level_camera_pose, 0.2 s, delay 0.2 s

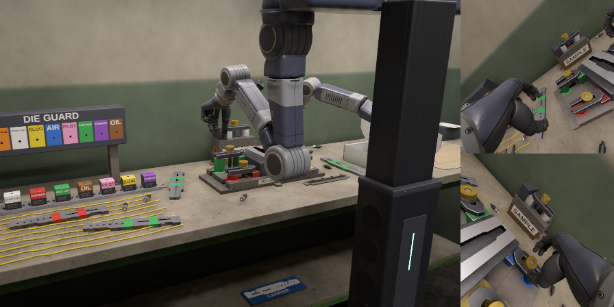R 203 389 1612, 0 100 0, -67 0 74, 42, tips 15 18 124, 24 75 126, 6 75 125, -10 40 66, -21 39 59. L -38 301 1340, -7 99 13, 46 15 -88, 50, tips 15 -14 124, 23 -79 125, 7 -80 125, -10 -40 66, -21 -39 60. Base. Camera 518, 0 27 96, 100 -1 0
R551597653500600500433500574042t500500500i500500500m500500500r500500500l500500500 L491575585493599513546515412050t500500500i500500500m500500500r500500500l500500500 B500500500

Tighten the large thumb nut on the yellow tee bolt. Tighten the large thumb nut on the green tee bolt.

Rt500499500r500500499 L490576585493599513545515412051r500500499
